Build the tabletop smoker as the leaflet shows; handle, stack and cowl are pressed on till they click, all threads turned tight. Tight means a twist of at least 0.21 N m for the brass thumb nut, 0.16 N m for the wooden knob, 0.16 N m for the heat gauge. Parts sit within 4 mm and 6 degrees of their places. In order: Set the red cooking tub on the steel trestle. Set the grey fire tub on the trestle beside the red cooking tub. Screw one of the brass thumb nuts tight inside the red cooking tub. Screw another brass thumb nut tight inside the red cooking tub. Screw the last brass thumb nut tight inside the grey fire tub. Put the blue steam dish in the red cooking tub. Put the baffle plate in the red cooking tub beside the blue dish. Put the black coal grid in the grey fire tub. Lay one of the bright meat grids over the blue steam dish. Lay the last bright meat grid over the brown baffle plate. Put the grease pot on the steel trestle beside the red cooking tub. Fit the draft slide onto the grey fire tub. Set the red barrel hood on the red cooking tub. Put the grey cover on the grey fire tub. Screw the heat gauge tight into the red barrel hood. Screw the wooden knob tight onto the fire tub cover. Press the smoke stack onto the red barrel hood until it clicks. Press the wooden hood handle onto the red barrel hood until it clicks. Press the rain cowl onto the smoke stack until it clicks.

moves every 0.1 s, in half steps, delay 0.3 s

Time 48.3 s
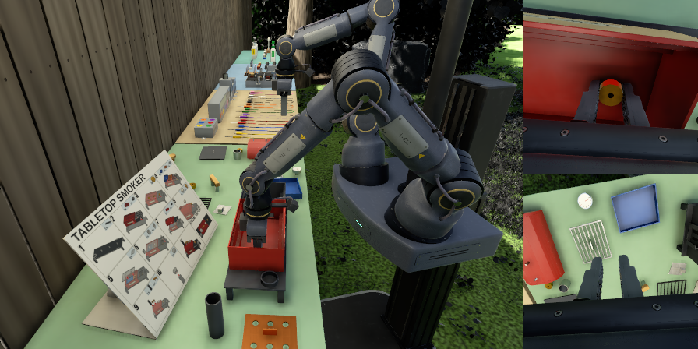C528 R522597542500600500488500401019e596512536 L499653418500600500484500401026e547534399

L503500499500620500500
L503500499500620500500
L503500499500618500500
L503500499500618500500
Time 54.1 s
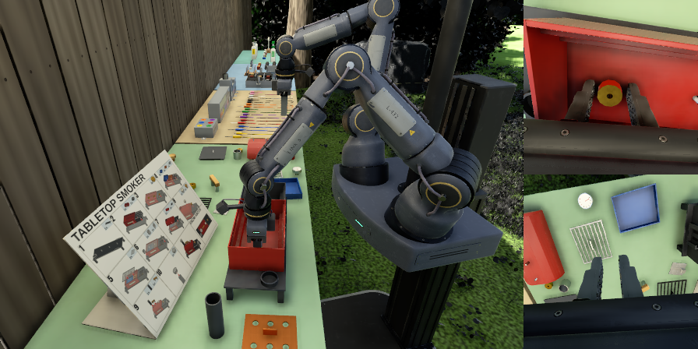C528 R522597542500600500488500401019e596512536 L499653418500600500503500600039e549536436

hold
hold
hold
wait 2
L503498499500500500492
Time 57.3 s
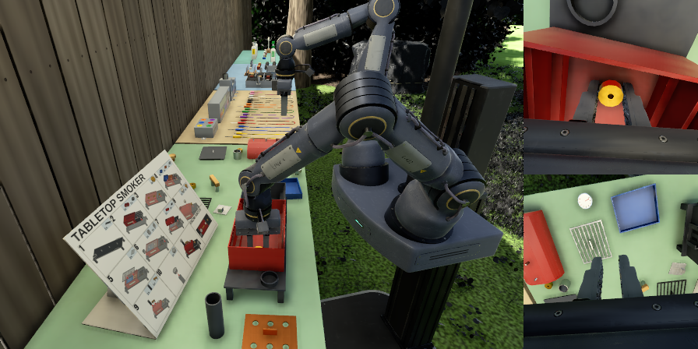C528 R522597542500600500488500401019e596512536 L499653418500600500400500506027e545542383

L503500499498618499500
L503500499500620500500
L503500499500620500500
L503500499498620499500e497532473
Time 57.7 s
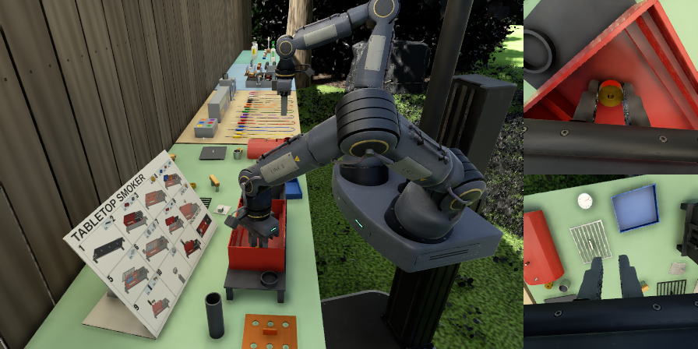C528 R522597542500600500488500401019e596512536 L499653418499600500442500581027e545546377

L503500499498592499500
L503500499500544500500
L503500499500510500500
hold
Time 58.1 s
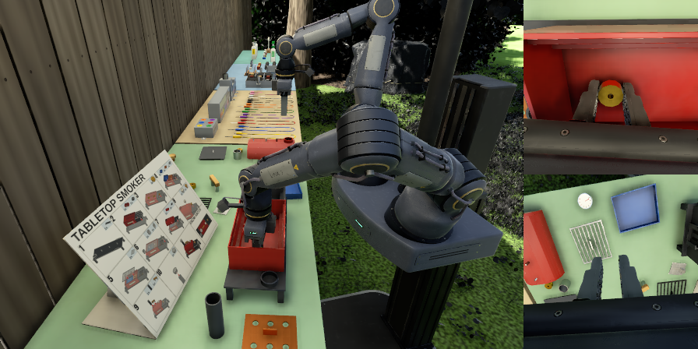C528 R522597542500600500488500401019e596513536 L499653418500600500536500593027e545554369

hold
L503500499500500500511
hold
hold
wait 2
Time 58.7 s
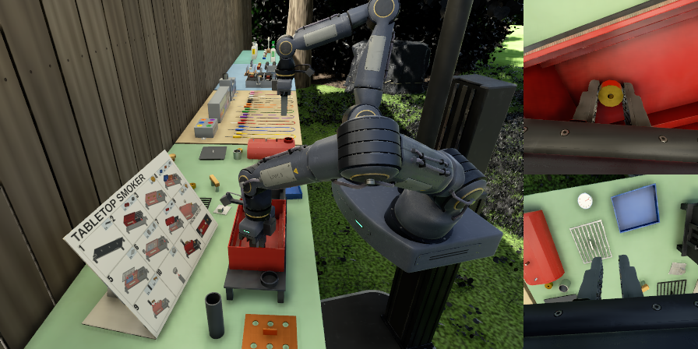C528 R522597542500600500488500401019e596513536 L499653418500600500546500589027e545554369

hold
L502498501500472500500
L502498501500426500500
L501498498500392500500
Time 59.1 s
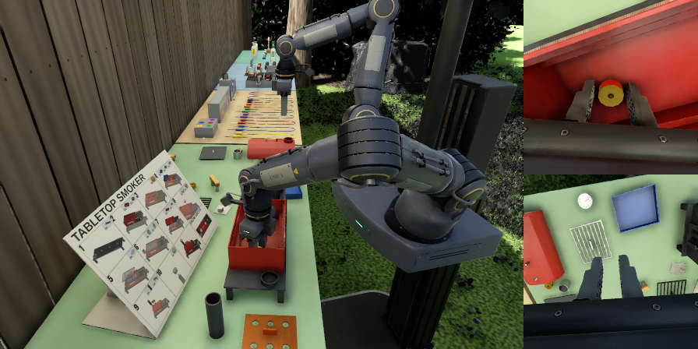C528 R522597542500600500488500401019e596513536 L499653418500600500546500589038e545554369

L503498499500384500500
L503498499500378500500
L502498501500380500500
L502498501500382500500
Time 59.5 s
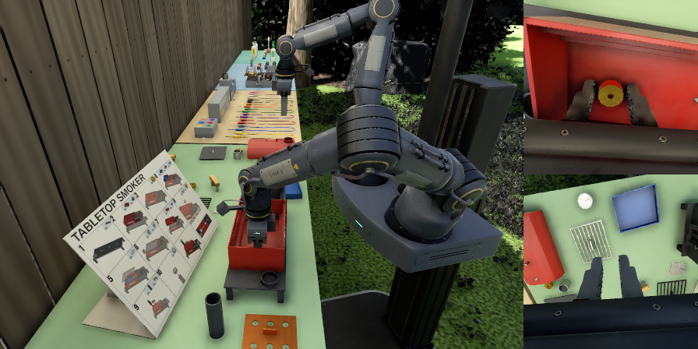C528 R522597542500600500488500401019e596513536 L499653418500600500489500599038e545551372

L503498499500378500500e501480526
L501498498499380502500
L503500499499384502500
L502500501500378500500
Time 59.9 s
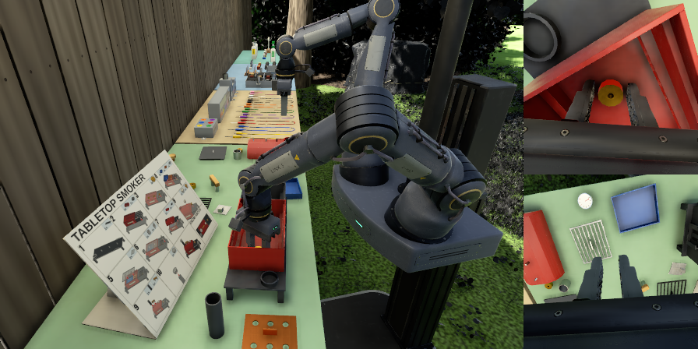C528 R522597542500600500488500401019e596513536 L499653418500600500410500543038e545544380

L503498499500378500500
L501498498500380500500
L503498499500380500500
L502498501502380501500
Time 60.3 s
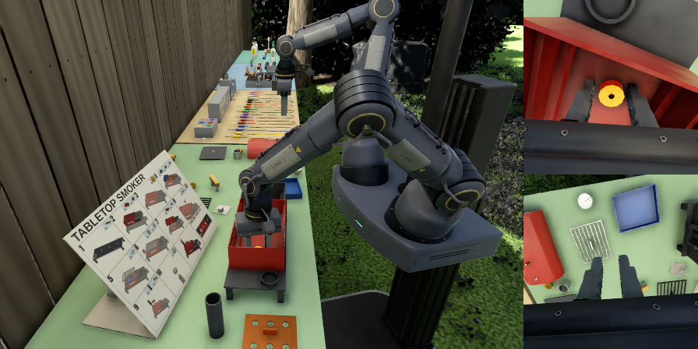C528 R522597542500600500488500401019e596513536 L499654418500600500405500468038e545541386

L502498501500380500500
L503500499500382500500
L503500499500380500500
L503498499500380500500
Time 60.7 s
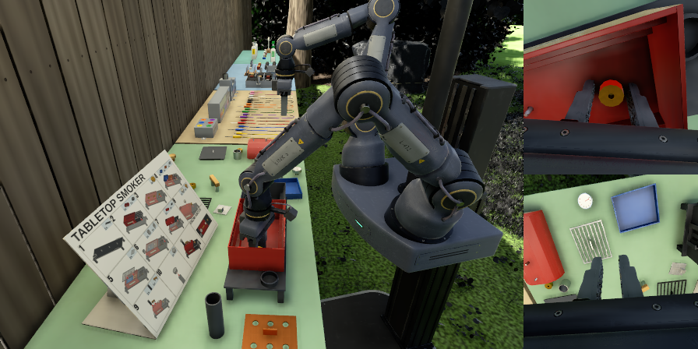C528 R522597542500600500488500401019e596513536 L499653418500600500467500406038e546536394

L501498498500380500500
L501498498499382502500
L503498499499382502500
L503500499500380500500
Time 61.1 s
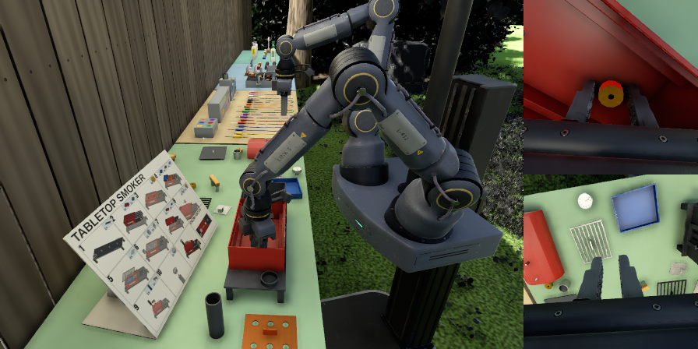C528 R522597542500600500488500401019e596513536 L499653418500600500553500415038e546534404

L503500499500380500500e501502542
L502498501500382500500
L503498499502380501500
L501498498501382503500
